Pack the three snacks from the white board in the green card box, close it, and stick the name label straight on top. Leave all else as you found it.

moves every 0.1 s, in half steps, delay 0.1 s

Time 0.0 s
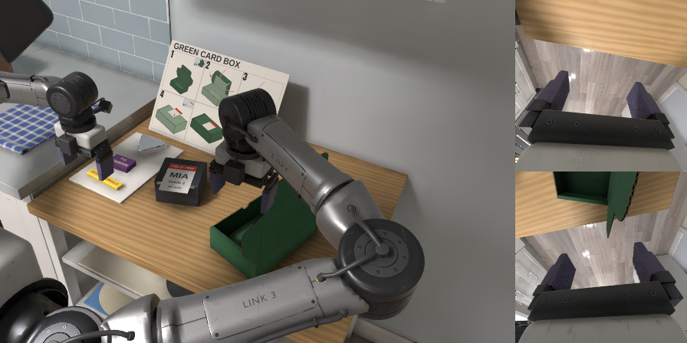C538 R502641412500600500589500454094e544607343 L417659451500600500589500454094e338623469

hold
R500496500 L500496500
R500484500e500484500 L500484500e500484500
R500470500e500468500 L500468500e500468500
R500456500e500458500 L502456500e500456500
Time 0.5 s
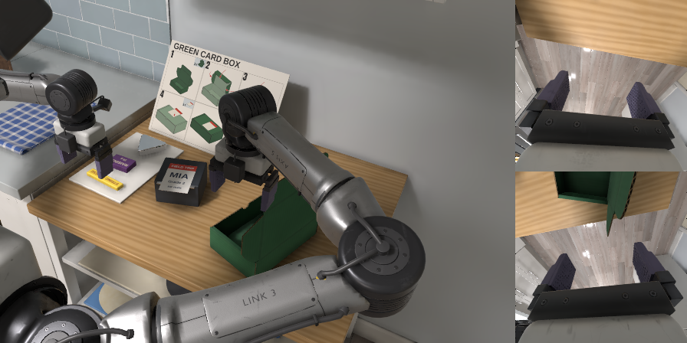C538 R502639412500600500589500454094e544606343 L416656450500600500589500454094e338622468

R500448500e500454500 L500448500e502454500
R500448500e500454500 L500448500e500454500
R500452500e500454500 L500452500e500454500
R500456500e500456500 L500456500e500454500
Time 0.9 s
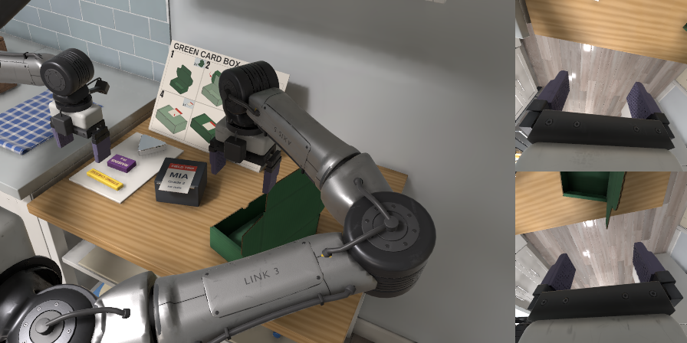C538 R502628412500600500589500454094e544596343 L417645451500600500589500454094e338612468

R500460500e500458500 L500460500e500458500
R500458500e500458500 L500460500e500458500
R500458500e500458500 L500460500e500458500
R500460500e500458500 L500460500e500460500
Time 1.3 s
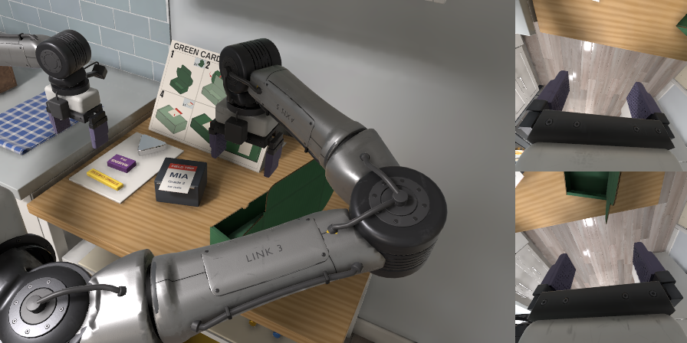C538 R502618412500600500589500454094e544587343 L417636451500600500589500454094e338603468

R500470500e502462500 L500468500e500464500
R500484500e502476500 L500482500e500476498
hold
hold
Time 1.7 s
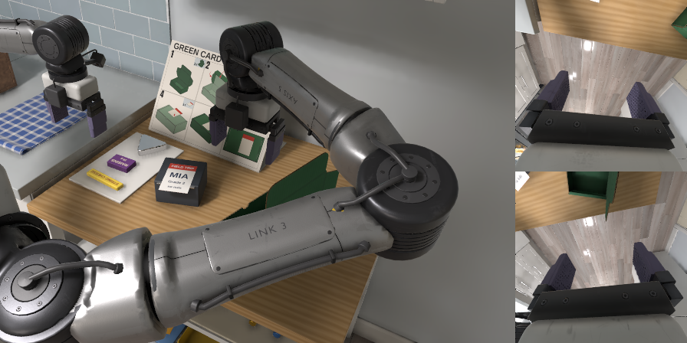C538 R502613412500600500589500454094e544579343 L417631451500600500589500454094e338595469

hold
hold
hold
B503500495
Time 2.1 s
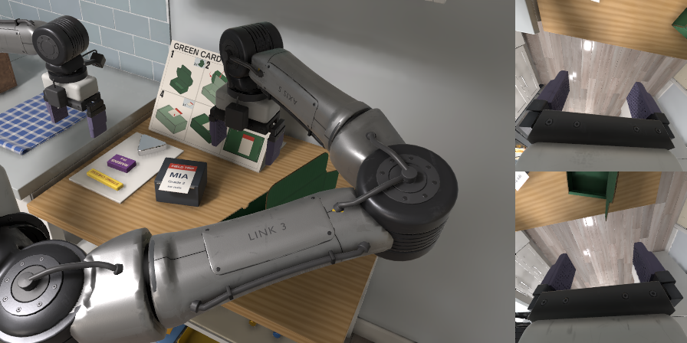C538 R502613412500600500589500454094e544579343 L417631451500600500589500454094e338595469

B510500481
B519500463
B527501448
B533502439
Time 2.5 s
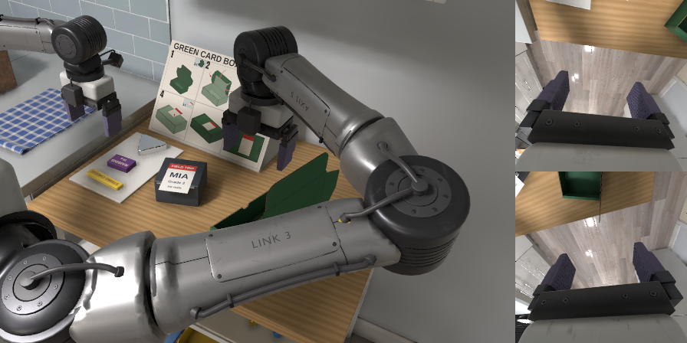C538 R512613408500600500584500446094e547579335 L431631455500600500584500446094e354595480

B535503436
B532505439
B527505448
B519504462
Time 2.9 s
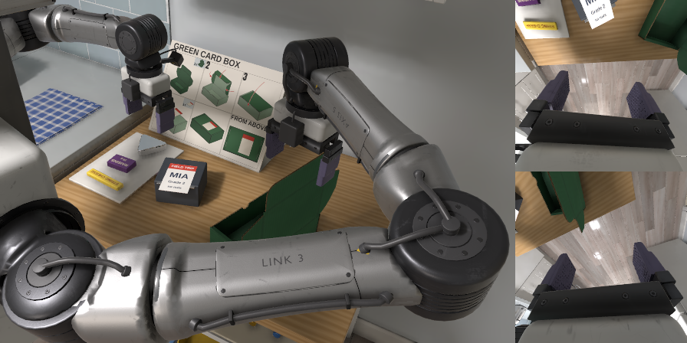C538 R527613400500600500574500433094e549579324 L454630460500600500574500433094e378595496

B510503480
hold
hold
hold
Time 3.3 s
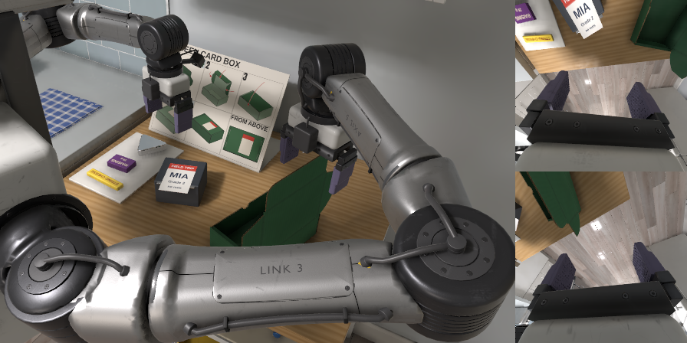C538 R530613398500600500571500429094e549579319 L461631461500600500571500429094e391595502

hold
hold
hold
hold
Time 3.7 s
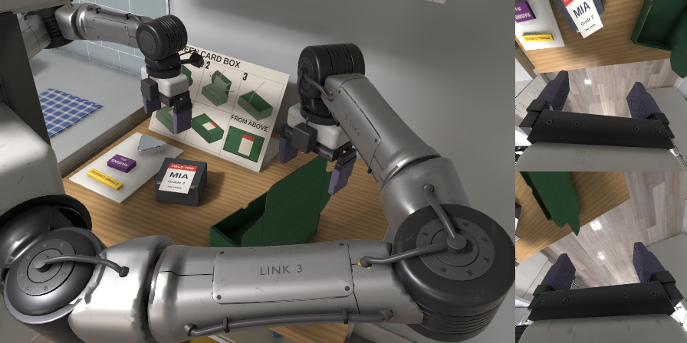C538 R530613397500600500571500429094e549579319 L461631461500600500571500429094e391595502

hold
R498500502500500502500
R492502504502502506500
R484502507504502510500
R476502509507504516500
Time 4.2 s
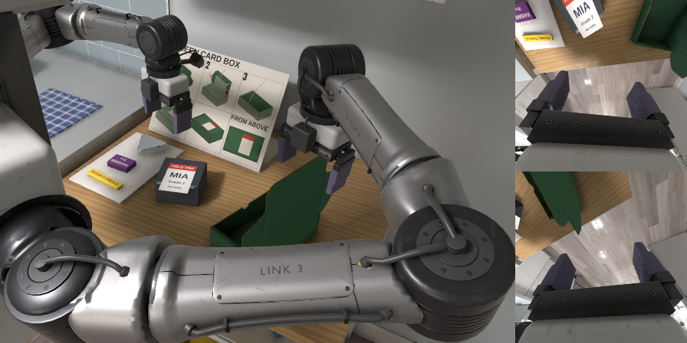C538 R529613398497600501570503429094e549579319 L461631461500600500571500429094e391595502

R467502515509506522500e500502498
R461500516509508526500e500500498
R455496520511510533500e500502500
R449492524512512539500e502508496
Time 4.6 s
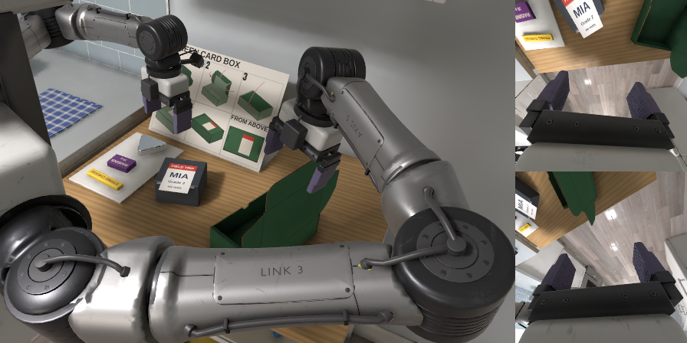C538 R522614401480598508565519426094e549580319 L461630461500600500571500429094e391595502

R443486525512514545500e502510500
R439478529512518551500e502510500
R438470533510524554500e502510500
R442460537509528558500e502512498
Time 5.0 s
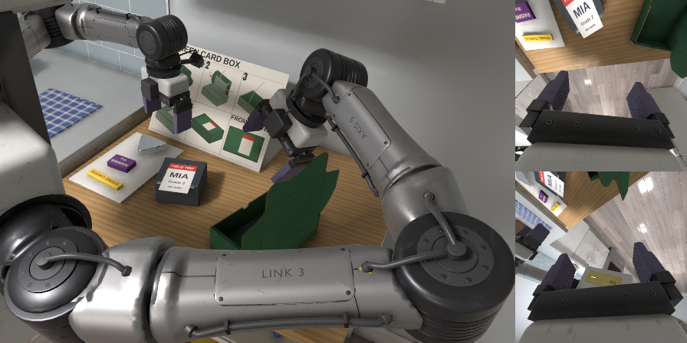C538 R508609408447582522540547421094e549582319 L461631461500600500571500429094e391595502

R448448540507532564500e502514498
R456440544505536570500e502514498
R468432549501538572500e502512500
R484428551497542576500e502516498
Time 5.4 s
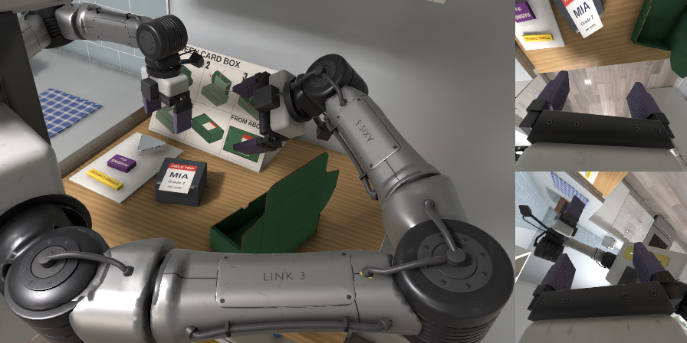C538 R499599416424552539498558419094e550584319 L461630461500600500571500429094e391595502

R504424554492546580500e502518496
R523428557486550581500e502516496
R543434558482552585500e502516496
R564444557478552587500e502518494
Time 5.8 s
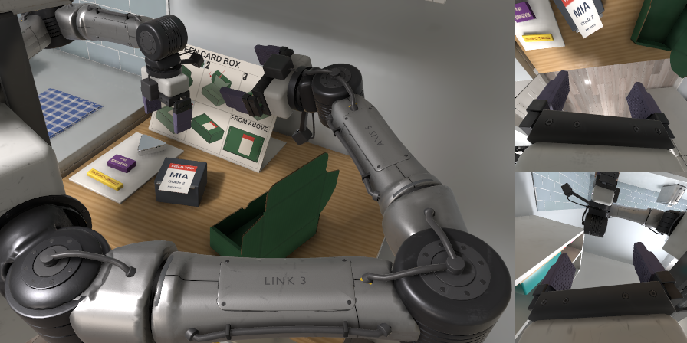C538 R501583428424510564442534426094e550587319 L461630461500600500571500429094e391595502

R584458554474554587500e502520492
R602474549468556587500e500514494
R614490539464558588500e501514486
R621508525462558590500e499510488
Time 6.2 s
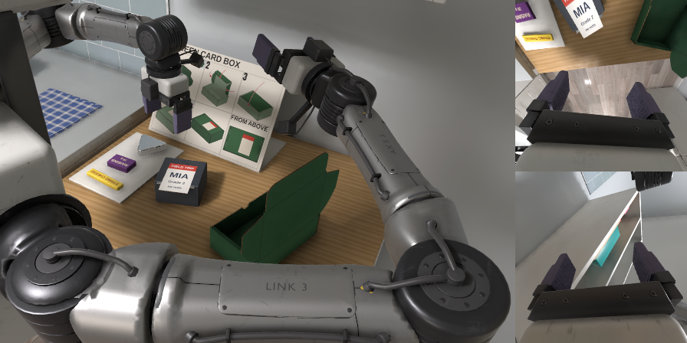C538 R520575439458488590415472456094e550590317 L461631461500600500571500429094e391595502

R622524511462556590500e499508486
R616542497460554588500e499508484
R607550483460552584500e499510482
R594560468460550582500e499512482
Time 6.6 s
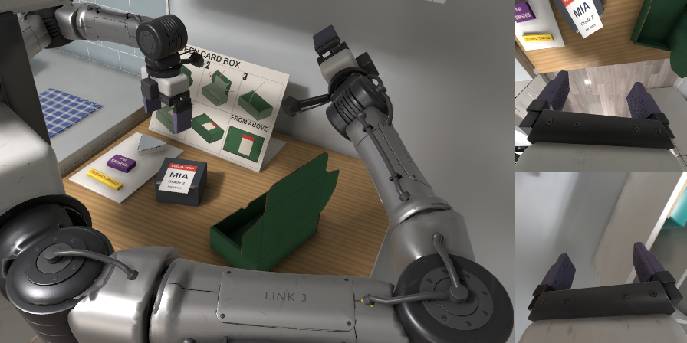C538 R547583440507506600452413509094e550592313 L461630461500600500571500429094e391595502

R574566457460546580500e497504480
R556568448461542576500e497502482
R537566442459540572500e497502482
R519562439459536568500e497498484
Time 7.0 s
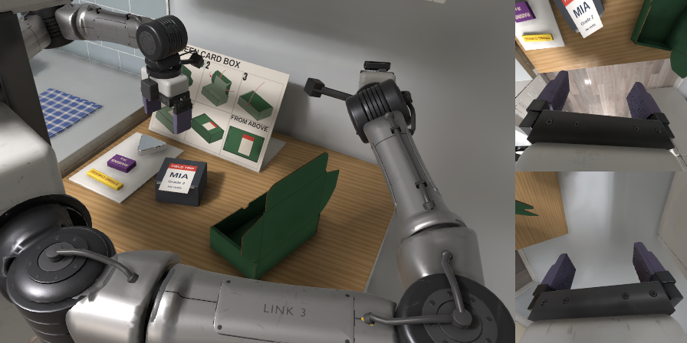C538 R559595431522539589507408539094e550593310 L461630461500600500571500429094e391595502

R505558436461530564500e497502484
R493548434463526560500e497500486
R483542435464524554500e497500486
R477534437464520548500e497498486
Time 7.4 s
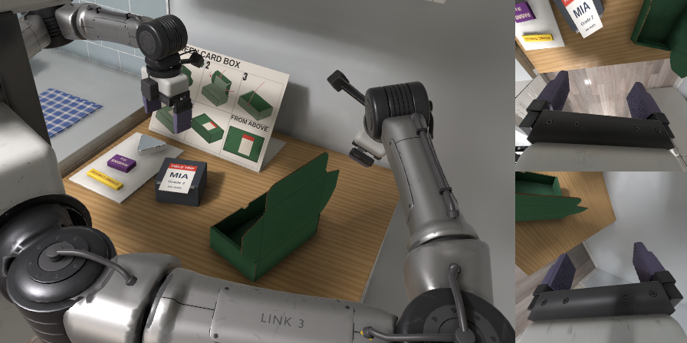C538 R559607417513571569556437554094e549593306 L461631461500600500571500429094e391595502

R475524441466514545500e498502492
R474516445470512541500
R472512449472510535500
R474508455475506529500
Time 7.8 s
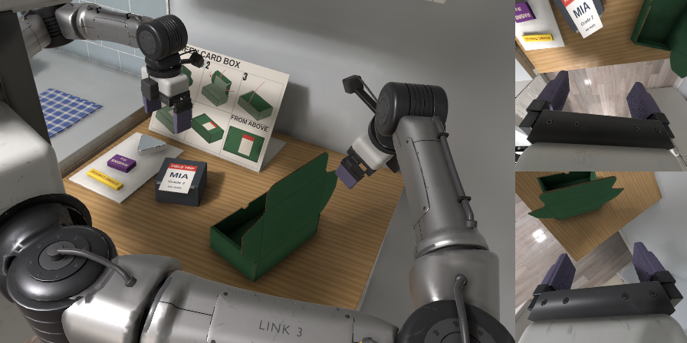C538 R553612404494587550577472557094e548594303 L461630461500600500571500429094e391595502

R478504463479504523500
R481500469483504519500
R485498475485502515500
R491498482489500512500
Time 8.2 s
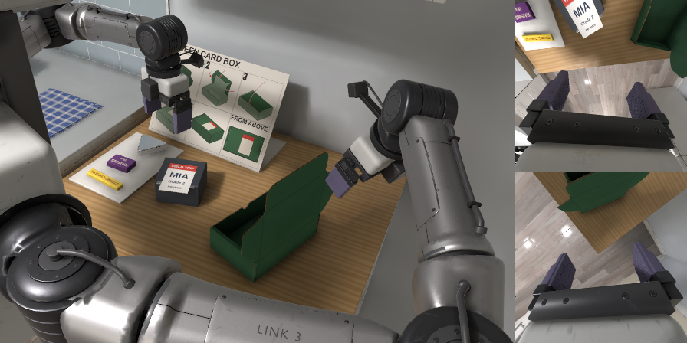C538 R549613396481591537582494557094e548593301 L461631461500600500571500429094e391595502

R494500490494500506500
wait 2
R500500500
hold
R500500500500500500460 L500500500500500500460
R502510500500500500460 L506510498500500500460
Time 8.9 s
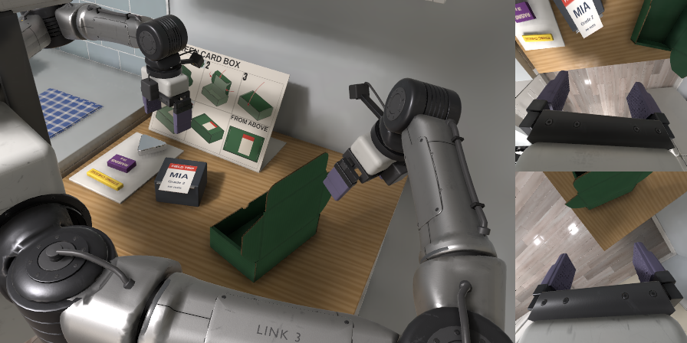C538 R548613394477592533582500557094e548593301 L461631461500600500571500429094e391595502

R504526498500500500460 L514522497500500500460
R506550496500500502460 L526542493
R508572496500500502460 L539560490
R512594497500500500462 L553578486500500500460
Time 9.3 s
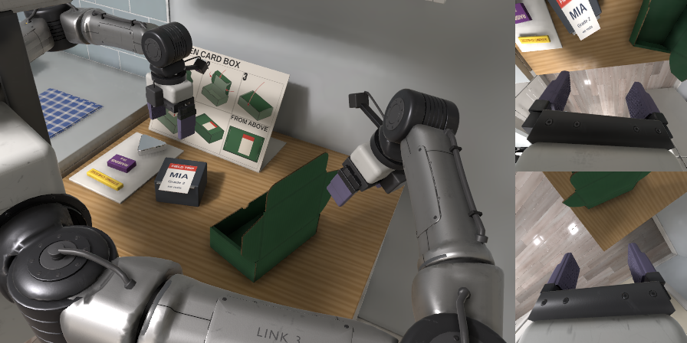C538 R548618394477591533582500557074e547595300 L464635460500600500571500429086e394598502

R516608497 L561590485500498500460
R516616495 L565596483500498500464
R516618493 L565598483
R516614495 L567600483e559550471
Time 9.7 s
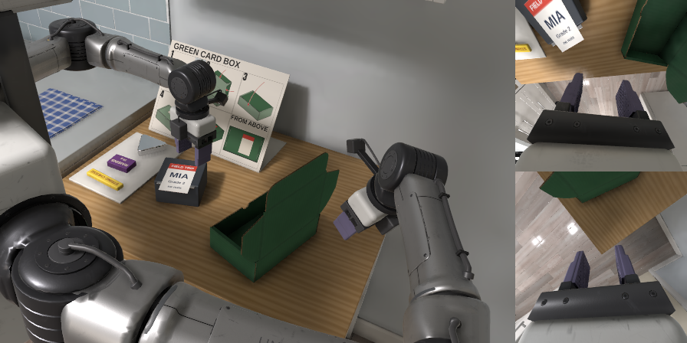C538 R551641393476591533582501557038e547603298 L476654457499600500571500430052e406608498

R514604495e498526502 L567598483e555548468
R512586497e500518504 L561588485e552546466
R510562496 L551574486e541542468
R504538498 L536556492e529530475
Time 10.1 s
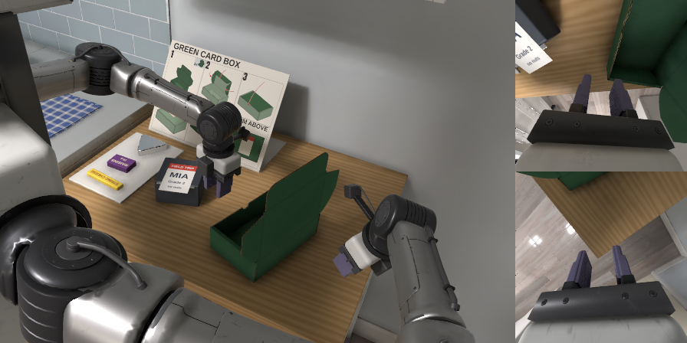C538 R554663392476591533582500557036e546609298 L490674453499600500571501430032e418619491

R502518500 L522536495
L512518499
L506508498500500498500
hold
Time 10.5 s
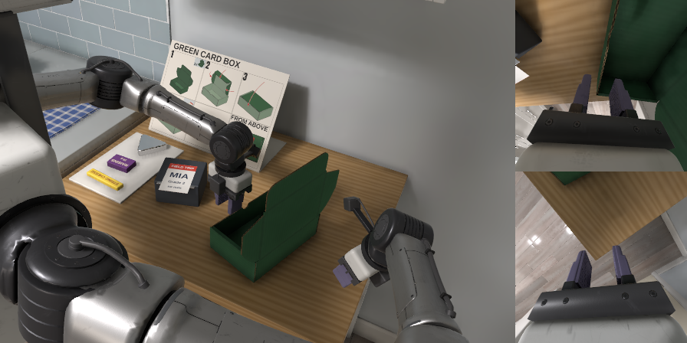C538 R555669392476591533582500557036e546611298 L496683451499600500571500430032e423624487

hold
R500500500
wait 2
L500514500
L500532502
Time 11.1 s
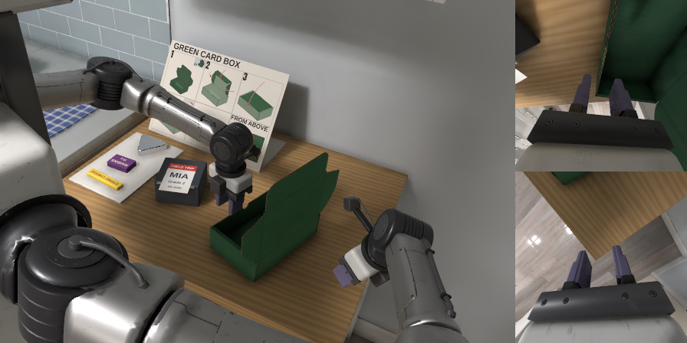C538 R555669392477591533582500557036e546611298 L496684451500600500571500430032e423624487

L498552500
L498566500
L498558500
L500538500
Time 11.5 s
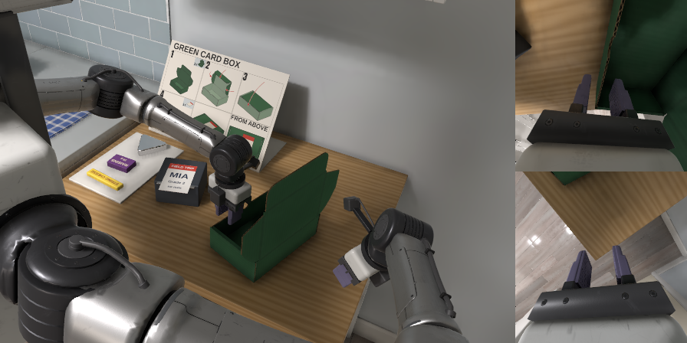C538 R555669392477591533582500557036e546611298 L496694452500600500571500430032e423630485

L500518500
hold
hold
L500498500500500500468
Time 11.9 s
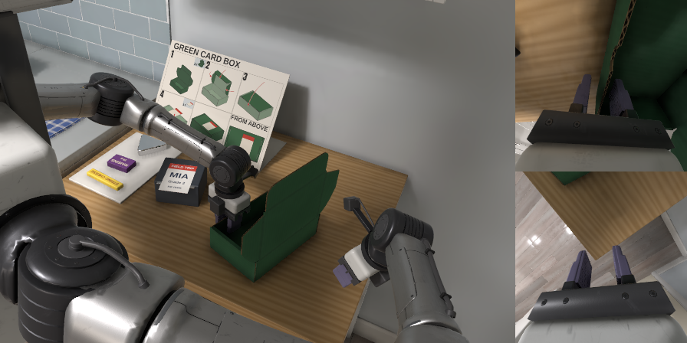C538 R555669392477591533582500557036e546611298 L495699452500600500571500430032e423633483

hold
hold
hold
hold
hold
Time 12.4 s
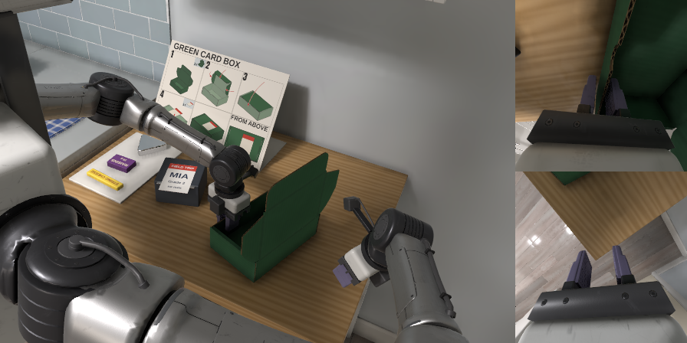C538 R555669392477591533582500557036e546611298 L495699452500600500571500430015e423632483

hold
hold
hold
hold
L500500494500494500500
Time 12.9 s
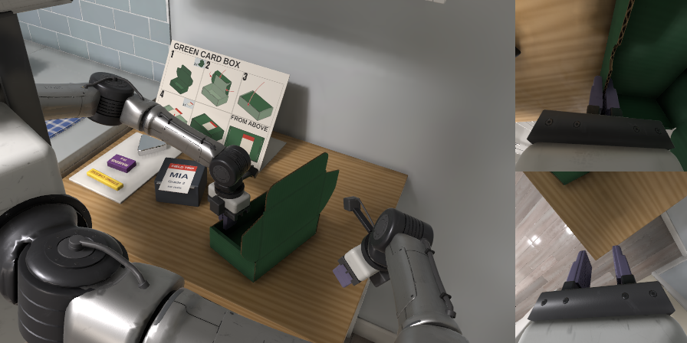C538 R555669392477591533582500557036e546611298 L495699452500600500571500430003e423632483

L501500486500484500500
L499500472500472500500e508502494
L500500462500460500500
L504500452500450500500
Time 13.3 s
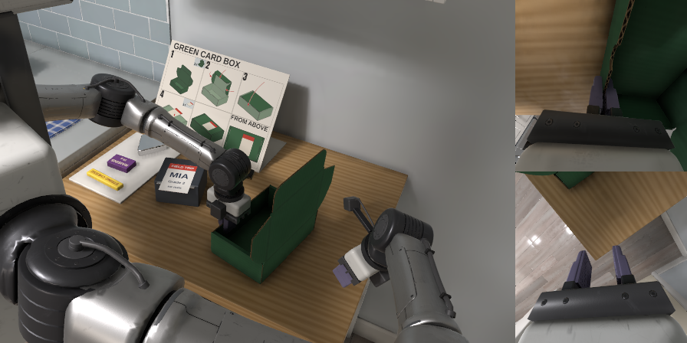C538 R555669392477591533582500557036e547611298 L495699447500600500581500442003e424633483

L508500446500442500500
L513502445500440498500
L516500447500438498500
L522502449500438500500e528518467
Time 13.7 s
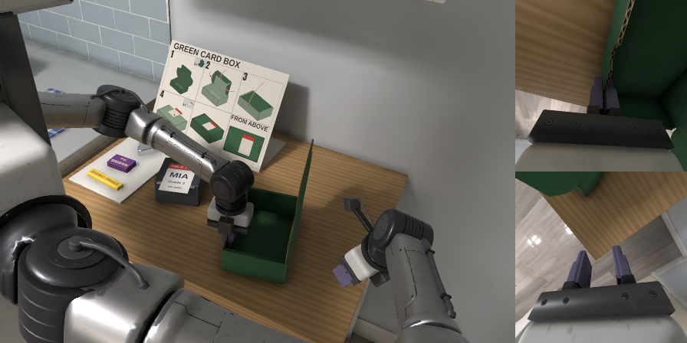C538 R555669392477591533582500557036e546611298 L497699436500600500598500481003e427637478

L528500451500440500500e532514463
L532500457500440500500e530516461
L534500461500440500500e528516461
L531500469500446500500e526514465
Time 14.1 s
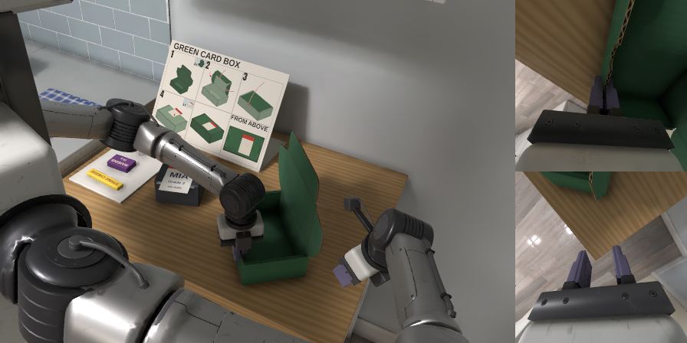C538 R555669392477591533582500557036e546611298 L503699426500600500596500527003e434641470

L527500475500454500500e521510469
L521500485500468500500
L514500491500480500525
L506500496500490500500
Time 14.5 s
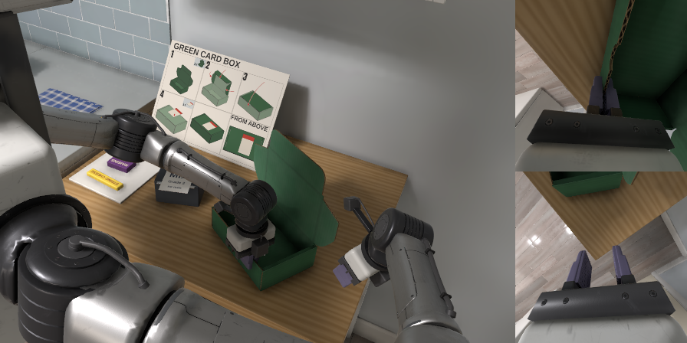C538 R555668392477591533582500557036e546611298 L509699422500600500584501555003e439643463

L502500498
hold
hold
hold
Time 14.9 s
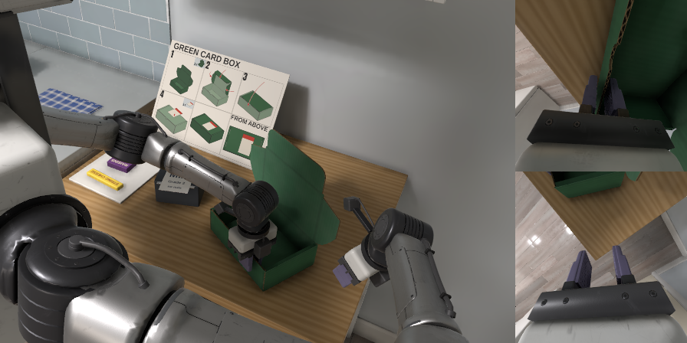C538 R555669392477591533582500557036e546611298 L509699421500600500582501557020e439644462

hold
hold
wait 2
L500488500
L500474500
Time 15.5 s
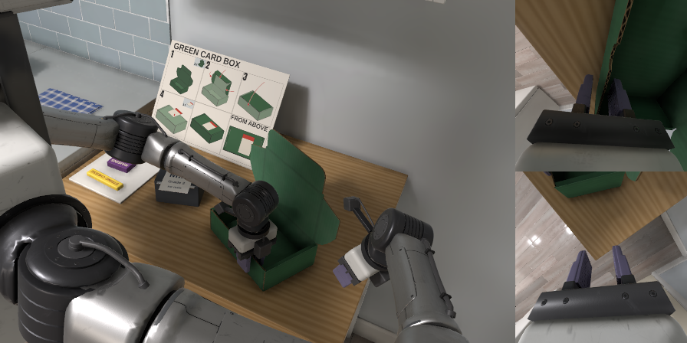C538 R555669392477591533582500557036e546611298 L509699421499600500582501557028e439644462

L498456502
L494442504500500500526
L481436511500498500500
L467440523500496500500e480472541
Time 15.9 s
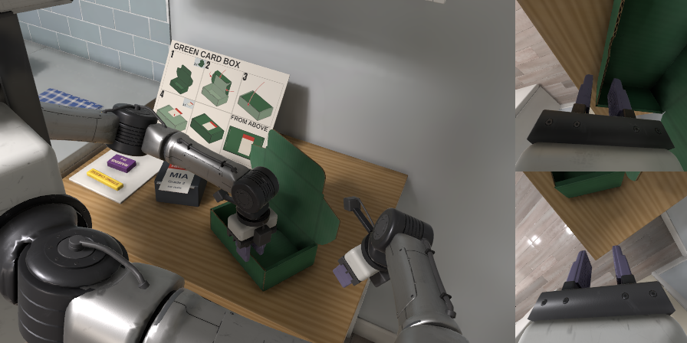C538 R555669392477591533582500557036e546611298 L508688422500600500582500557028e439640465

L446454538500492500500
L428472551500490500500
L411486558500490502500
L405494562500490502500
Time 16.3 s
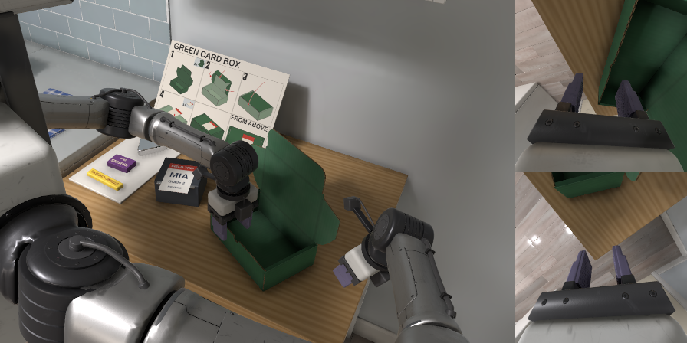C538 R555669392477591533582500557036e546611298 L496679431501600500579500562054e431637476

L403498566500488500500e401496562
L401500566500488500500e395492557
L401500566500488502500e392492549
L403504566500488502500e388492541
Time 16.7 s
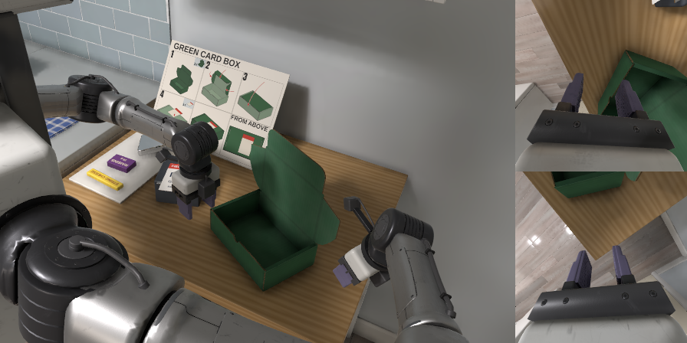C538 R555669392477591533582500557036e546611298 L475679445501600500573499568054e410636489

L405506568500488502500e386488533
L407510570500488502500e383486527
L409516570500488500500e383482519
L409520570500488500500
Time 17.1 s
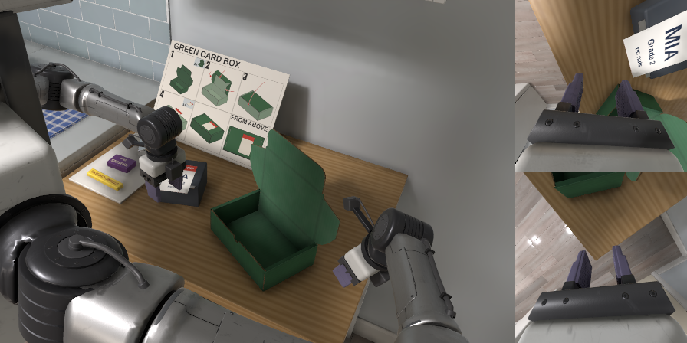C538 R555669392477591533582500557036e546611298 L455680459500600500567500575054e385634497

L409520572500488502500
L411522572500488502500
L413522570500488500500
L411522570500488500500
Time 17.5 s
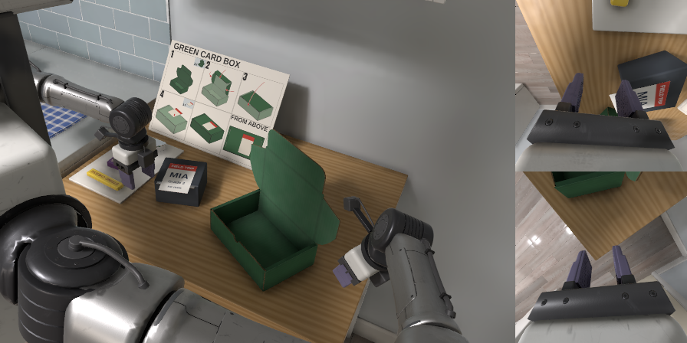C538 R555669392477591533582500557036e546611298 L435685475500600500560500580054e360629498

L411522572500490500500
L413520570500492500500
L423518561500494500500
L438516551
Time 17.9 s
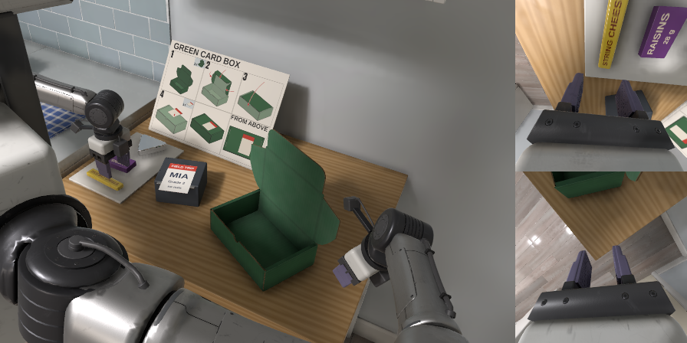C538 R555669392477591533582500557036e546611298 L416689490500600500554500584054e339623494

L456510536
L473506523
L487504511
L494502504
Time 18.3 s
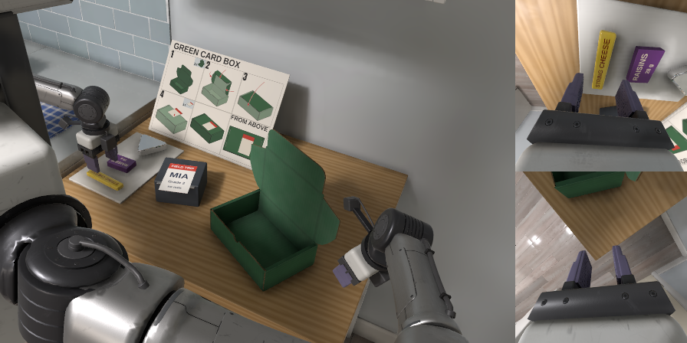C538 R555669392477591533582500557036e546611298 L408691497500600500553500585054e331618491

hold
L500500500
hold
hold
L504514498500498500500e508500504
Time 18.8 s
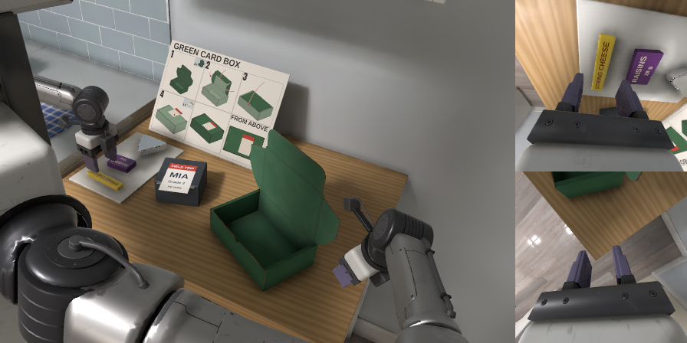C538 R555669392477591533582500557036e546611298 L407691497500600500553500585054e330618490

L506530496
L506544494
L504550494
L502542498
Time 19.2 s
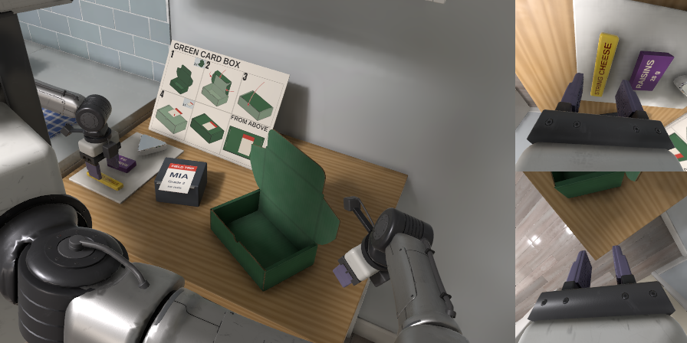C538 R555669392477591533582500557036e546611298 L408699497500600500553500585054e333620491

L500526500
L500512500
hold
hold
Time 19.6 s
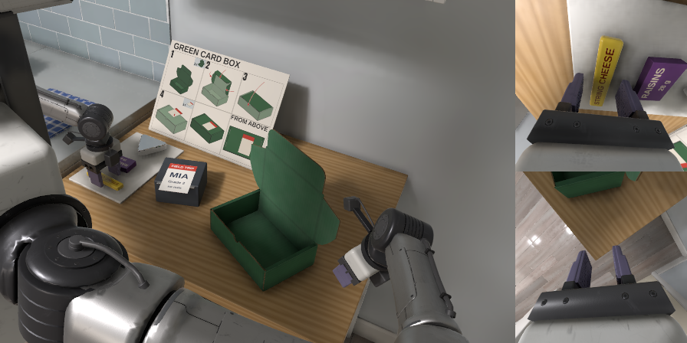C538 R555669392477591533582500557036e546611298 L409704496500600500553500585054e334623491

L500500500502500500467
hold
hold
hold
hold
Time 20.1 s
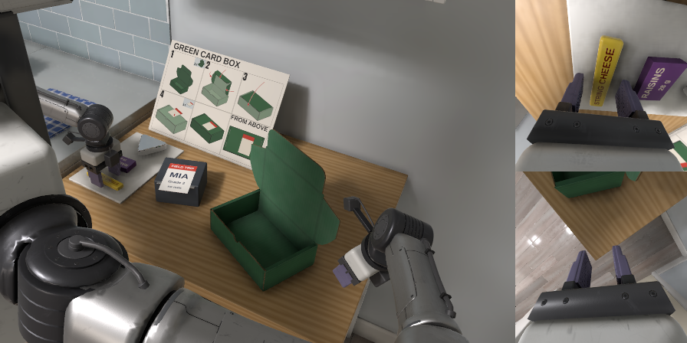C538 R555669392477591533582500557036e546611298 L409704496500600501553499585049e334623491

hold
hold
hold
L500496500
